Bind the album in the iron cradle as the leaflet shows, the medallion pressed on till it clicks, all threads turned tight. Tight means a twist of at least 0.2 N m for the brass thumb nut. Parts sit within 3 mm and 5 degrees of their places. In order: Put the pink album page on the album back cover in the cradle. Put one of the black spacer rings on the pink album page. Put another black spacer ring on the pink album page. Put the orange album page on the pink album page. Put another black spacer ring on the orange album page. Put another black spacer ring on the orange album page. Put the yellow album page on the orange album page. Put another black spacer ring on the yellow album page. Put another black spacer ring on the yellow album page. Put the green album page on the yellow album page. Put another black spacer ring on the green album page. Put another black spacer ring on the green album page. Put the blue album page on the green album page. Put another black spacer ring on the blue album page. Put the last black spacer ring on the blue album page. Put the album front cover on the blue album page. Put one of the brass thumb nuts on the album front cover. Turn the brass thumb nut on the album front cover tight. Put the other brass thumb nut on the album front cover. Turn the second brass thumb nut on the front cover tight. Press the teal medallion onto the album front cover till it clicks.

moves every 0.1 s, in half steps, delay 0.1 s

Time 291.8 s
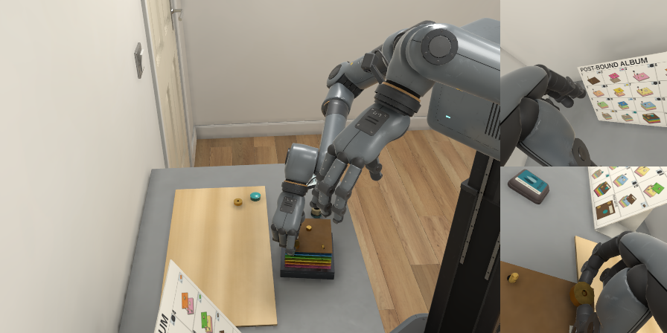C535 R519728488500600500458500409008t515529607i525562609m506544564r487542557e565667592 L536621406501600500578499562096t517513622i529394623m506393625r482393621e637593391

R500502500t506519491m500501499r500501500
R502502500500502500500t507520491i499480488
R502500500500506500500t507520491r500500499
R504500502502512500500
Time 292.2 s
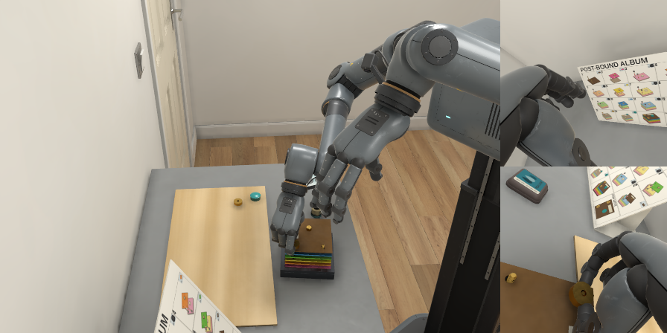C535 R518728488500600499457500410006t515530606i525560608m506545564r486543557e565667591 L535621406501600500578499562096t517513622i529394623m506393625r482393621e637593391

R506502502502518500500
R506502502500520500500
R506502502500518500500
hold
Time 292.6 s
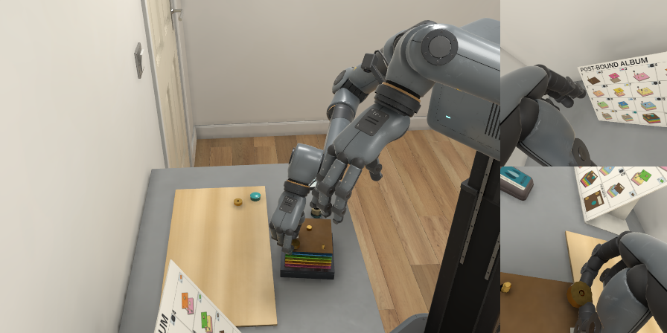C535 R518728489500600500445500417004t513532606i525560607m506545563r486543556e570671590 L535621406501600500578499562096t517513622i529394623m506393625r482393621e637593391

R506502500
hold
hold
R506502498500496500500t505510496i499489495
R508500498500490500500t501501500i500498500
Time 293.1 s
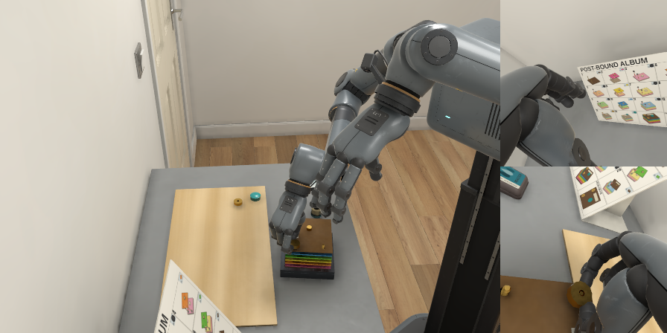C535 R518728488500600500445500416004t513532606i525560608m506545563r486543556e570671590 L535621406501600500578499562096t517513622i529394623m506393625r482393621e637593391

R508500498500488500500t500499500i500501500
R506500498502486500500t500499500
R506500498502482500500t501498500i500501499
R504498498500478502500t501497499i500501499
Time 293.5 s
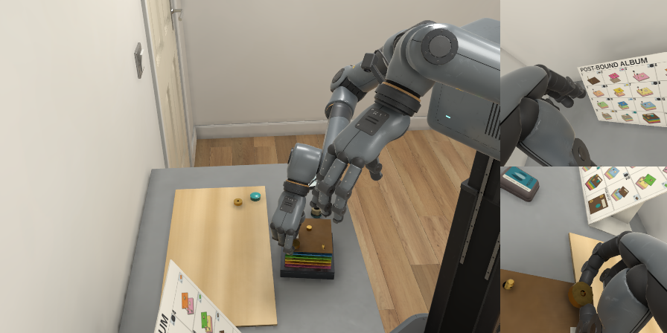C535 R519728488500600500454500411008t512530607i525562608m506545563r486543556e566668591 L535621406501600500578499562096t517513622i529394623m506393625r482393621e637593391

R504498498500472500500t503494501i501505500m500499504r500499503
R504498498500470500500t505494501i501505500m500500506r500499505
R502498498500482500500t506495501i501505501m500500506r500500506
R500500500500494500500t504498501i500502501m500500506r500499506
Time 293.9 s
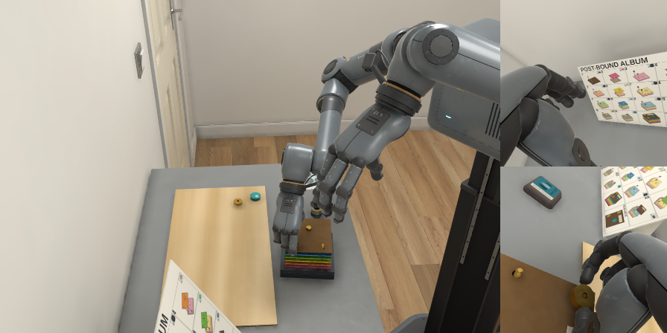C535 R519728488500600500471500404017t516523607i526568608m506545569r487542561e560662592 L536621406501600500578500562096t517513622i529394623m506393625r482393621e637593391

Rt501501500i500500501m500499505r500499505
Rt500502500m500499504
Rt499503500i500497500m500500503r500499502
Rt500505500i500495500
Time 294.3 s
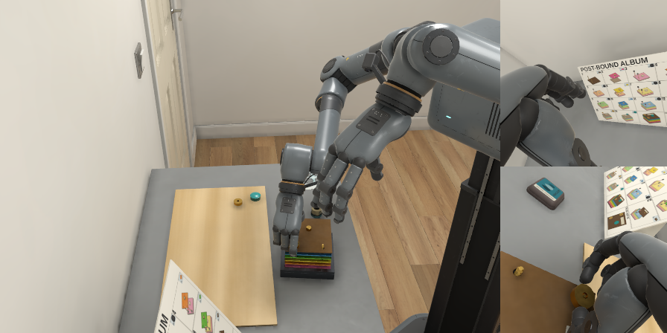C535 R519728488500600500472500404015t518524608i526568609m506544574r487541566e560662592 L536621406501600500578500562096t517513622i529394623m506393625r482393621e637593391

R500502500i500495500m500500501
Rt500499500i500495500
Rt500502498i500497498
R498502500500502500500t501511496i499489494m500500497r500500498
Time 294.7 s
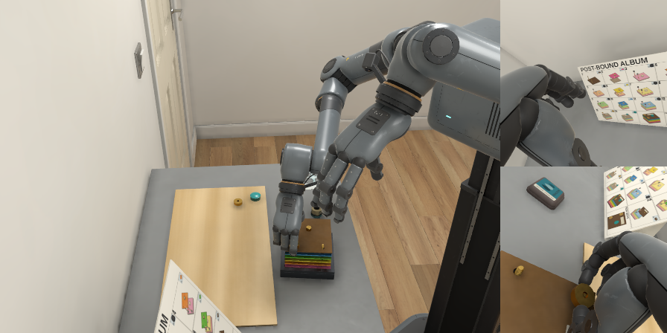C535 R519728488500600500471500404012t517525608i525563609m506544575r487540566e560662592 L536621406501600500578500562096t517513622i529394623m506393625r482393621e637593391

Rt502519492i499484490r500500497
R500500500500506500500t502515495i499487493m500500497
R500500500500512500500t502516494i499485493m500500497r500500497
R500498500500514500500t503514495i499487494m500500497r500500497
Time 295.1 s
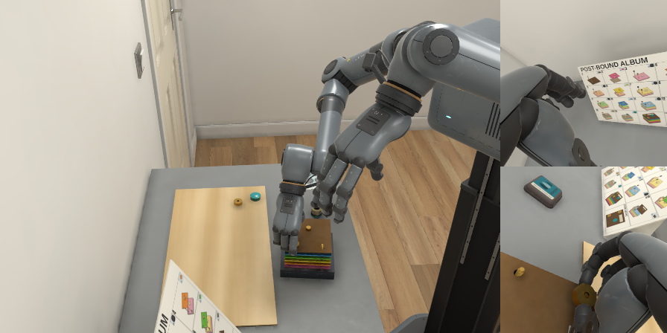C535 R519728488500600500466500406009t516527607i525562608m506544571r487540563e562664592 L536621406501600500578500562096t517513622i529394623m506393625r482393621e637593391

R500500500500514500500t502509497i499491496m500500497
R498500500500514500500t502510497i499490496m500500497r500500497
R500500500500514500500t502509497i499491496m500500497
R500500498500514500500t503511496i499489495m500500497r500501497
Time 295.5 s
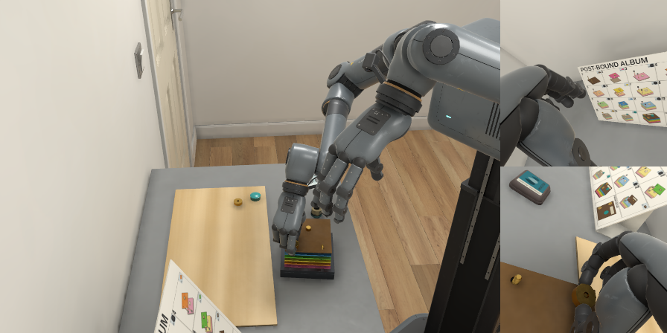C535 R519728488500600500456500410009t516528607i525563609m506544568r487540560e565667591 L536621406501600500578500562096t517513622i529394623m506393625r482393621e637593391

R500500498500514500500t503512495i499488494m500500497
R500500498500512500500t504514494i499487493m500500497r500501498
R500500498500512500500t504515494i499486492m500501498r500501499
R500500500500514500500t505516493i499485492r500501499
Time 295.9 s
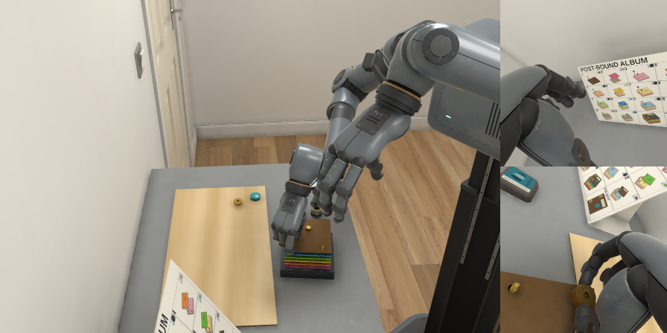C535 R519728488500600500448500415008t515528607i525562608m506544564r487541557e569671590 L536621406501600500578500562096t517513622i529394623m506393625r482393621e637593391

R500500500500514500500t506518492i499484490r500501499
R500500498500514500500t506519491i499483490r500501499
R500498498500514500500t506520491i498482489
hold
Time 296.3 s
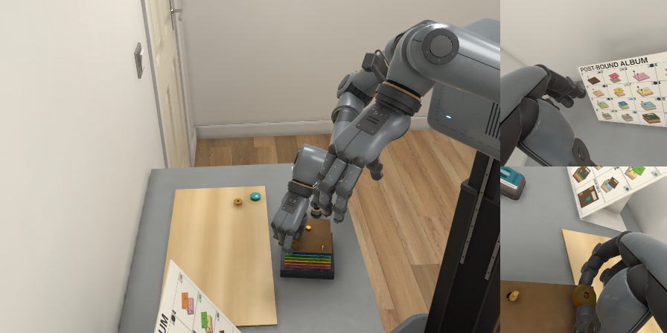C535 R519728488500600500439500421008t514529607i525561608m506545564r486543556e572674589 L536621406501600500578500562096t517513622i529394623m506393625r482393621e637593391

Rt507520491
hold
hold
R498498498500506500500
R498498498500512500500
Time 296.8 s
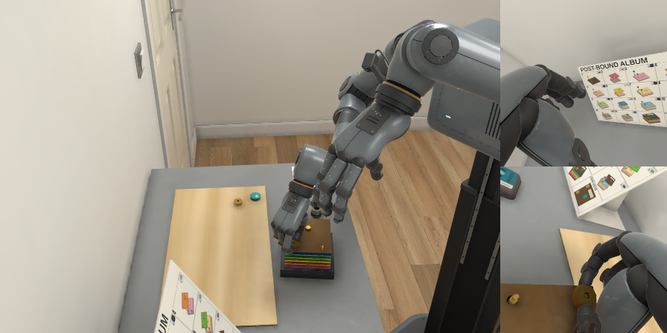C535 R519728488500600500438500422008t513529607i525561608m506545564r486543556e573675588 L536621406501600500578500562096t517513622i529394623m506393625r482393621e637593391

R500498500500514500500
R498498500500514502500t509520490
hold
hold
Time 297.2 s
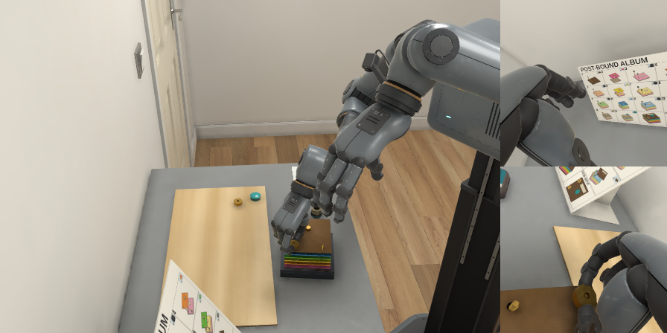C535 R519728488500600500431500427007t513529607i525561608m506545564r486543556e576677587 L536621406501600500578500562096t517513622i529394623m506393625r482393621e637593391

hold
R498498498500494500500t507515494i499486492
R498498498500488500500t503505498i500495498
R498496498500486500500t500499500i500501500
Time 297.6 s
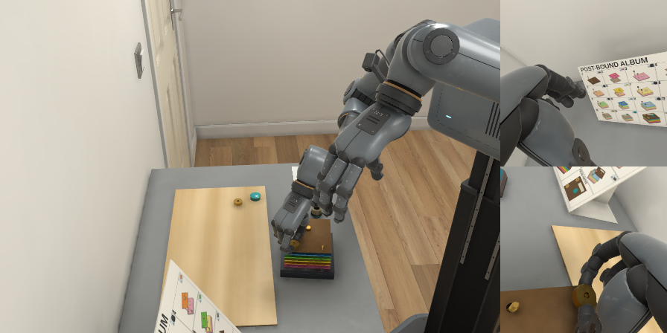C535 R519728488499600500433499426007t513529607i525561608m506545564r486543556e575676588 L536621406501600500578500562096t517513622i529394623m506393625r482393621e637593391

R498496498500488500500t500499500
R498496498500488500500t500498500i500501499
R500498500500490498500t500498499i500501499
R500498500t500497499i500503499
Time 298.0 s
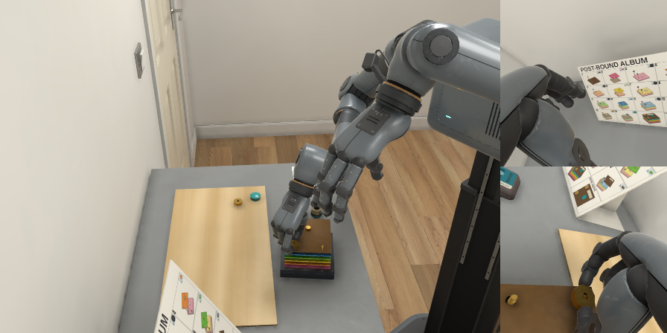C535 R519728488499600500440499420011t513527608i525563609m506545564r486543556e572673589 L536621406501600500578500562096t517513622i529394623m506393625r482393621e637593391

R500498500500498500500t500497499
Ri500502500
Rt501500500i500502501m500499503r500499502
Rt503501500m500499506r500498506
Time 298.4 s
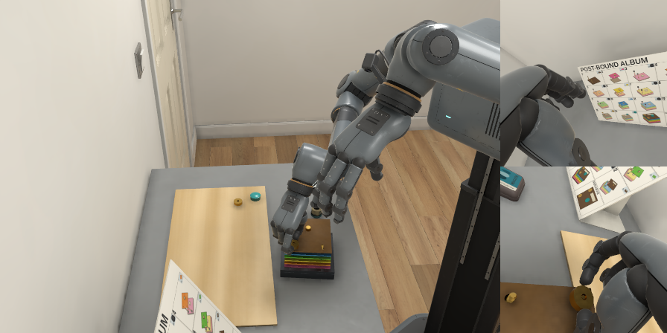C535 R519727488500600500441500419015t513523607i526566608m506545564r486543556e571673589 L536621406501600500578500562096t517513622i529394623m506393625r482393621e637593391

Rm500498507r500498508
R500502500t504504500i500496500m500500509r500499509
R498506500t502504500m500500506
R498506498i500495500r500500503
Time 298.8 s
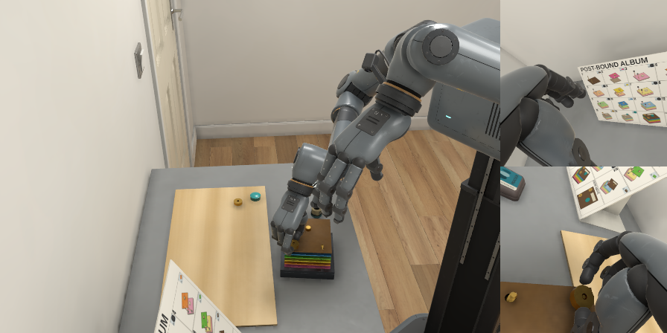C535 R519728488500600500441500419012t516526607i526565609m506543573r487540565e571673589 L536621406501600500578499562096t517513622i529394623m506393625r482393621e637593391

R500504498500502500500t501499500i500495500
Rt501500500i500500501
Rt501508498i499494497m500500498r500500498
R500502500500508500500t502517494i499487492m500500497r500500497
